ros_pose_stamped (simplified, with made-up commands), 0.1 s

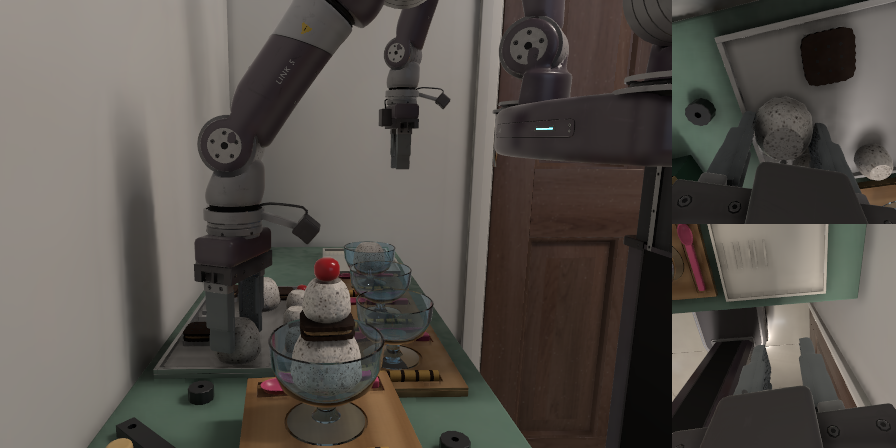R 275 -333 220, 0 0 -100, 11 -99 0, 30. L 548 149 41, 1 0 -100, -38 -93 0, 53. Base. Camera 448 701 272, -3 -98 -18, -100 3 1
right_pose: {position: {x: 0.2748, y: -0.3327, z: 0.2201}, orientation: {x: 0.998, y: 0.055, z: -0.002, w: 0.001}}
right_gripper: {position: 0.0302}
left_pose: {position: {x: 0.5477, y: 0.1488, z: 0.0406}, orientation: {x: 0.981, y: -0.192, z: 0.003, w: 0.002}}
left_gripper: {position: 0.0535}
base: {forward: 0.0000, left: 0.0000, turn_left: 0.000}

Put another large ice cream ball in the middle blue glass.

right_pose: {position: {x: 0.2748, y: -0.3327, z: 0.2201}, orientation: {x: 0.998, y: 0.055, z: -0.001, w: 0.001}}
left_pose: {position: {x: 0.5430, y: 0.1461, z: 0.0626}, orientation: {x: 0.981, y: -0.192, z: 0.003, w: 0.001}}
left_gripper: {position: 0.0456}
base: {forward: -0.0001, left: 0.0000, turn_left: 0.000}
